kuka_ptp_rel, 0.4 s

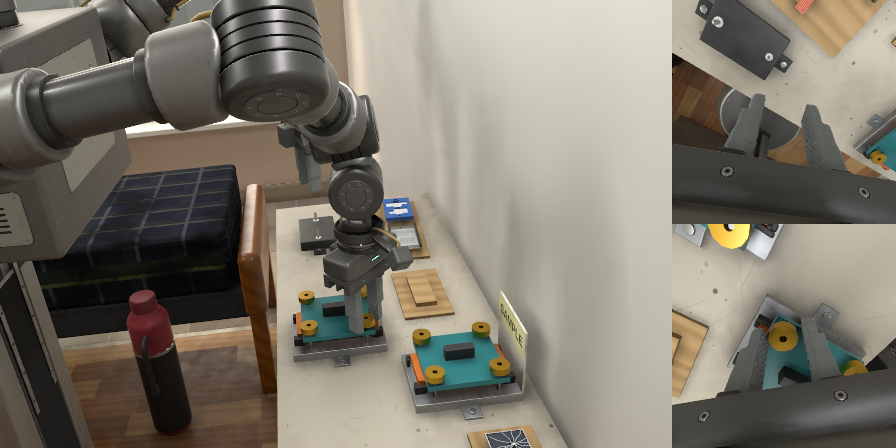R joints 105 11 -129 99 -53 9 -141, 515 -129 57, 0 0 -100, -68 -74 0, 33. L joints 121 21 -129 124 -53 10 -149, 441 179 152, 0 0 -100, 42 -91 0, 36. Torso joints 715. Camera 491 -902 592, -1 90 -44, 100 -3 -8

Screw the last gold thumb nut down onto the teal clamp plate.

R: PTP_REL {A1 0.06, A2 0.03, A3 -0.01, A4 0.05, A5 0.03, A6 -0.01, A7 -0.18}
R: GRIP(0.0)
L: PTP_REL {A1 0.02, A2 -0.02, A3 0.02, A4 0.04, A5 0.00, A6 -0.01, A7 0.05}
